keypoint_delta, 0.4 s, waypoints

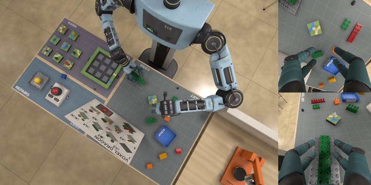R -15 1049 265, 55 70 -46, -65 0 -76, 46, tips 19 -31 131, 19 31 131, -19 31 131, -19 -31 131. L 126 964 43, 0 100 0, 99 0 -12, 46, tips 19 31 131, 19 -31 131, -19 -31 131, -19 31 131. Base. Camera 1115, -1 99 15, 100 1 0

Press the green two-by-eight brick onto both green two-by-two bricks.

R501481499502501504496501497t500500500i500500500m500500500r500500500 L500500500i500500500m500500499r500500500
